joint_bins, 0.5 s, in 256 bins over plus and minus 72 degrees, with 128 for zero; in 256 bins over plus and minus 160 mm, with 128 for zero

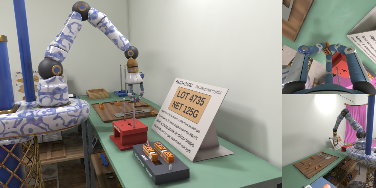R joints -32 29 -37 117 29 40 57, 476 10 152, 5 1 -100, 17 -99 -1, 14, tips 0 -18 146, 7 4 142, -16 9 146. Torso joints 579. Base. Camera 102 -1217 422, 31 93 -18, 95 -32 -3

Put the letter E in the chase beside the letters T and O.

149 127 120 123 131 136 127 0 128 128 128 128 128 128 128 128 128 128 128 128 128
